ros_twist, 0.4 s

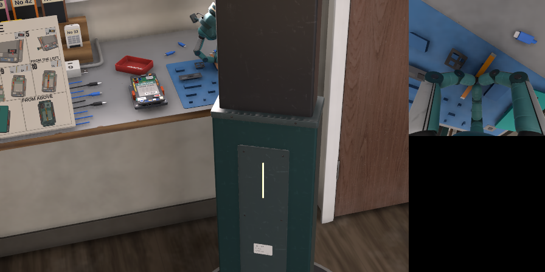R 403 260 15, 1 0 -100, 48 -88 0, 9, tips 0 -12 136, 11 6 136, -11 7 136. Base. Camera -1395 -237 979, 80 24 -55, 26 -96 -5

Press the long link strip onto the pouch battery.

twist: {linear: {x: 0.000, y: 0.000, z: 0.015}, angular: {x: 0.00, y: 0.00, z: 0.00}}
gripper: {position: 0.000}
thumb: {thumb_x: 0.000, thumb_y: 0.000, thumb_z: 0.000}
index: {index_x: -0.002, index_y: -0.002, index_z: -0.001}
middle: {middle_x: 0.000, middle_y: 0.000, middle_z: 0.000}
cmd_vel: {linear: {x: 0.000, y: 0.000}, angular: {z: 0.000}}
